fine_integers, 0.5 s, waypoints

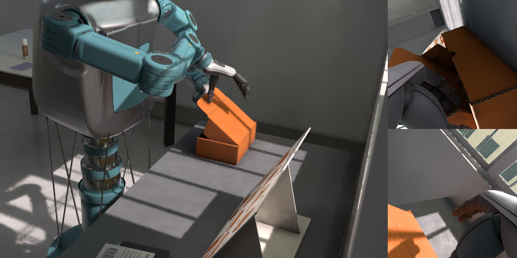R 409 150 189, 18 11 -98, 84 50 21, 96, tips 15 -12 123, 21 105 124, 4 106 125. L 377 241 90, 91 8 -39, -14 98 -11, 36, tips 15 -16 124, 21 -65 125, 4 -67 125. Base. Camera 991 -1230 763, -41 81 -42, 88 47 5
40866,14969,18855,15038,26260,2752,9600,1493,-1185,12308,2132,10549,12431,408,10594,12519,37690,24133,8955,-2085,19657,-183,3582,1521,-1557,12388,2086,-6542,12524,388,-6737,12487,0,0,0

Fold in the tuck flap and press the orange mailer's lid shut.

40860,14970,18839,15033,26259,2754,9600,1592,-1285,12308,2118,10509,12462,409,10611,12517,37708,24140,8973,-2088,19650,-182,3616,1518,-2060,12428,2108,-7194,12555,386,-7236,12515,-2,17,0
